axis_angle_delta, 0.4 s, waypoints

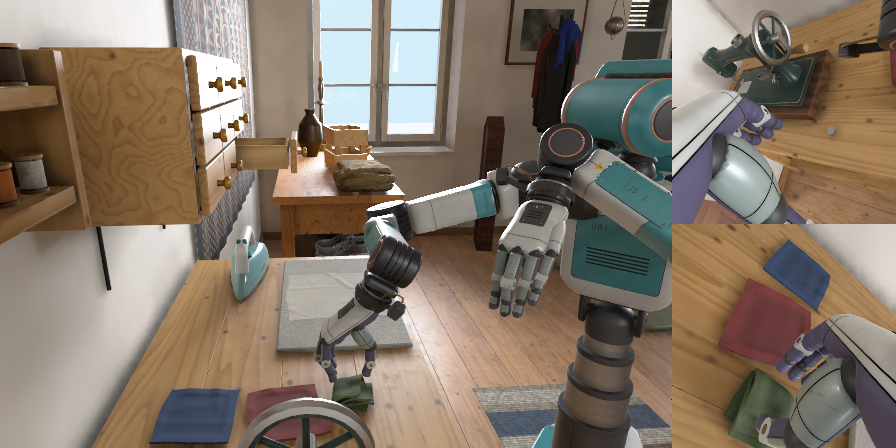R 616 -309 70, -9 12 -99, 62 -77 -16, 44, tips 15 18 122, 21 77 122, 4 78 123, -12 78 119, -28 80 107. L 515 -78 265, 0 1 -100, -100 0 0, 93, tips 15 10 122, 21 -103 119, 4 -105 123, -13 -106 119, -28 -102 98. Camera 1149 123 570, -72 -62 -31, -65 76 0

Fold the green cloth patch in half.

right position: -1.0 1.0 -1.5; rotation: -0.77 -0.63 0.03 14.5; gripper: 6.5; thumb: 0.0 -1.1 0.0; index: 0.0 1.1 0.0; middle: 0.0 1.0 0.0; ring: 0.0 1.0 0.0; little: 0.0 0.9 -0.2
left position: 0.0 0.0 0.0; rotation: -0.93 -0.37 -0.04 0.1
